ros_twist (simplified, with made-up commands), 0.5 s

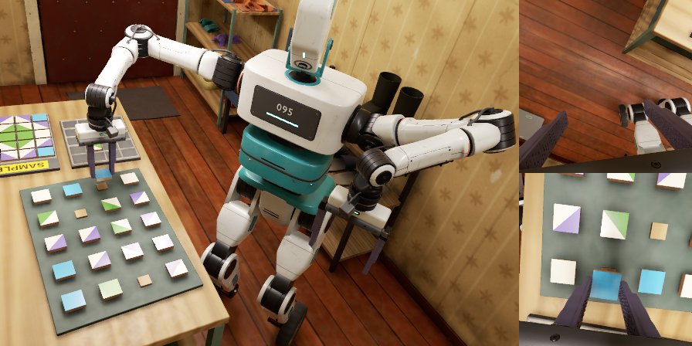R 384 -441 71, 1 0 -100, 85 -52 1, 45. L 374 303 216, 0 0 -100, 0 -100 0, 128. Base. Camera 1168 379 971, -74 -30 -60, -49 86 17

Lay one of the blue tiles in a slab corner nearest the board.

right_twist: {linear: {x: -0.232, y: -0.077, z: -0.005}, angular: {x: 0.01, y: 0.00, z: -0.05}}
right_gripper: {position: 0.035}
left_twist: {linear: {x: 0.000, y: 0.000, z: 0.000}, angular: {x: 0.00, y: 0.00, z: 0.00}}
left_gripper: {position: 0.128}
cmd_vel: {linear: {x: 0.000, y: 0.000}, angular: {z: 0.000}}
